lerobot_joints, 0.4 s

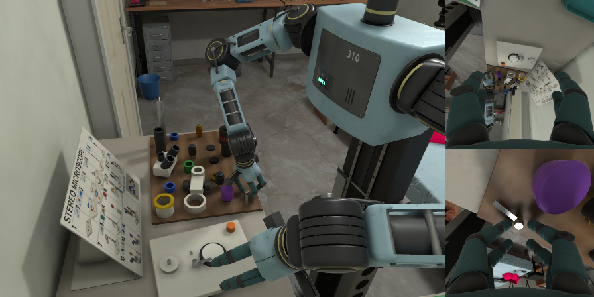R joints 57 45 -114 113 -121 69 -34, 231 -179 41, -24 -11 -97, 40 -92 0, 24, tips 19 -20 131, 19 20 131, -19 19 131, -19 -20 131. L joints 116 79 -121 107 -57 67 25, 444 274 347, 6 -54 -84, 99 12 0, 112, tips 19 66 131, 19 -66 131, -19 -66 131, -19 66 131. Torso joints 857. Base. Camera 623 567 811, -29 -75 -59, -93 36 1
{"right_j1.pos": 57.2, "right_j2.pos": 44.7, "right_j3.pos": -113.9, "right_j4.pos": 112.9, "right_j5.pos": -121.4, "right_j6.pos": 68.7, "right_j7.pos": -33.7, "right_grip.pos": 21, "right_thumb_x.pos": 19.0, "right_thumb_y.pos": -20.1, "right_thumb_z.pos": 131.1, "right_index_x.pos": 18.6, "right_index_y.pos": 19.8, "right_index_z.pos": 131.1, "right_middle_x.pos": -18.6, "right_middle_y.pos": 19.5, "right_middle_z.pos": 130.9, "right_ring_x.pos": -18.6, "right_ring_y.pos": -19.7, "right_ring_z.pos": 130.9, "left_j1.pos": 116.4, "left_j2.pos": 79.2, "left_j3.pos": -121.2, "left_j4.pos": 106.9, "left_j5.pos": -57.1, "left_j6.pos": 67.3, "left_j7.pos": 25.0, "left_grip.pos": 100, "left_thumb_x.pos": 18.6, "left_thumb_y.pos": 66.1, "left_thumb_z.pos": 131.0, "left_index_x.pos": 18.6, "left_index_y.pos": -66.1, "left_index_z.pos": 131.1, "left_middle_x.pos": -18.6, "left_middle_y.pos": -66.1, "left_middle_z.pos": 131.1, "left_ring_x.pos": -18.6, "left_ring_y.pos": 66.1, "left_ring_z.pos": 131.0, "t1.pos": 856.6, "forward.pos": 0.0, "left.pos": 0.0, "turn_left.pos": 0.0}

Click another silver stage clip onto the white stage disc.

{"right_j1.pos": 57.0, "right_j2.pos": 44.5, "right_j3.pos": -114.0, "right_j4.pos": 112.7, "right_j5.pos": -121.6, "right_j6.pos": 68.6, "right_j7.pos": -33.6, "right_grip.pos": 12, "right_thumb_x.pos": 19.0, "right_thumb_y.pos": -15.1, "right_thumb_z.pos": 131.1, "right_index_x.pos": 18.6, "right_index_y.pos": 14.8, "right_index_z.pos": 131.1, "right_middle_x.pos": -18.6, "right_middle_y.pos": 14.5, "right_middle_z.pos": 131.0, "right_ring_x.pos": -18.6, "right_ring_y.pos": -14.7, "right_ring_z.pos": 130.9, "left_j1.pos": 116.4, "left_j2.pos": 79.2, "left_j3.pos": -121.2, "left_j4.pos": 106.9, "left_j5.pos": -57.1, "left_j6.pos": 67.3, "left_j7.pos": 25.0, "left_grip.pos": 100, "left_thumb_x.pos": 18.6, "left_thumb_y.pos": 66.1, "left_thumb_z.pos": 131.0, "left_index_x.pos": 18.6, "left_index_y.pos": -66.1, "left_index_z.pos": 131.1, "left_middle_x.pos": -18.6, "left_middle_y.pos": -66.1, "left_middle_z.pos": 131.0, "left_ring_x.pos": -18.6, "left_ring_y.pos": 66.1, "left_ring_z.pos": 131.0, "t1.pos": 856.6, "forward.pos": -0.2, "left.pos": -0.1, "turn_left.pos": 0.0}
